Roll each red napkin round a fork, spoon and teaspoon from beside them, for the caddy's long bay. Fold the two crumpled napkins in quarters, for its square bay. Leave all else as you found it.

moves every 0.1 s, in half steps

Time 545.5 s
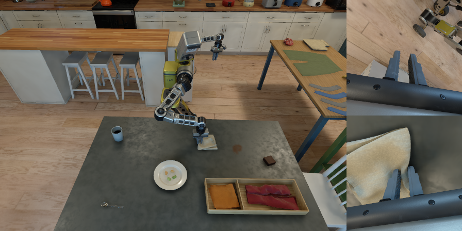C542 R544802501501600498400501493016e473734509 L595740709486598485413481455018e543711750

R498502499487500502500
R498502499481500500500
R500502500477500499500
R498502499475500498500e499502502
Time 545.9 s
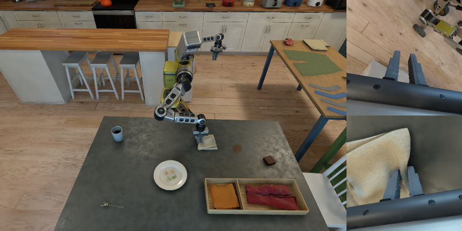C542 R545802501501599486400500493016e473733509 L595740709486598485413481455018e543711750

R498502499475500498500
R498502499475502498500e508480488
R498502499475500498500e519464479
R498502499475500500500e522468476
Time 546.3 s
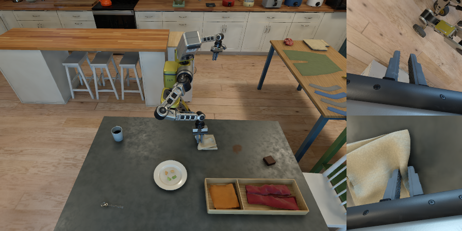C542 R544801501502594466400500493016e475730507 L595740709486598485413481455018e543711750

R498502499475500498500e533468475
R497502501475500498500e538472474
R497502501477500499500e539476475
R498502499484500499500
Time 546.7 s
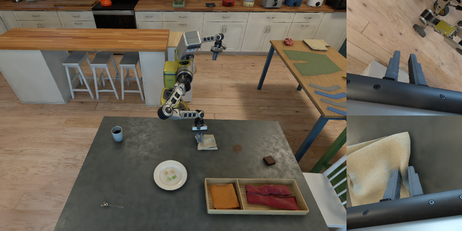C542 R544801501504586450400500493015e482724501 L595740709486598485413481455018e543711750

R498502499490500499500e525486487
hold
hold
hold
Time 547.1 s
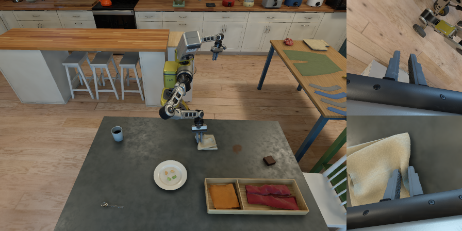C542 R544801501504585447400500493016e485722500 L595740709486598485413481455018e543711750

R498504499501502503493
R500504500
R500504500500500500497
R500504500e503494497
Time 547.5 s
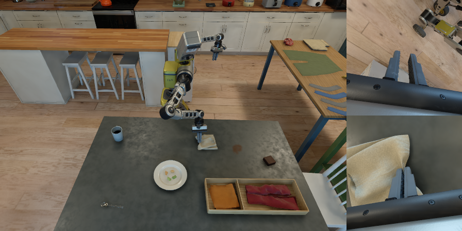C542 R544801501504585447400500493003e486722499 L595740709486598485413481455018e543711750

R500504500500500500497e503496497
Re505498497
hold
hold
